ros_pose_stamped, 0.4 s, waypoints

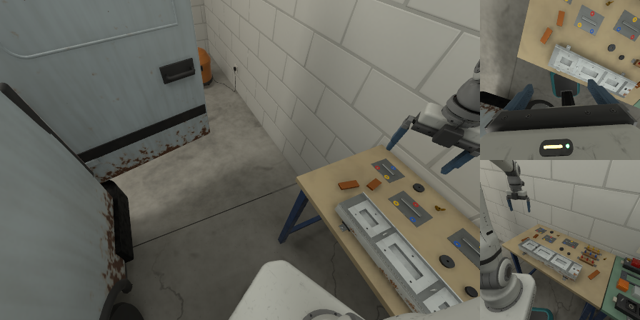R 493 47 364, 0 0 -100, -1 -100 0, 110. Base. Head 37 52. Camera -21 201 746, 50 37 -78, 61 -80 0
pose: {position: {x: 0.4933, y: 0.0472, z: 0.3641}, orientation: {x: 1.000, y: -0.004, z: 0.001, w: 0.002}}
gripper: {position: 0.1100}
base: {forward: 0.0000, left: 0.0000, turn_left: 0.000}
head: {pan: 0.650, tilt: 0.901}

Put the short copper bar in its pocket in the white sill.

pose: {position: {x: 0.4972, y: 0.0445, z: 0.3627}, orientation: {x: 1.000, y: -0.002, z: 0.000, w: 0.000}}
base: {forward: 0.0168, left: 0.0018, turn_left: -0.150}
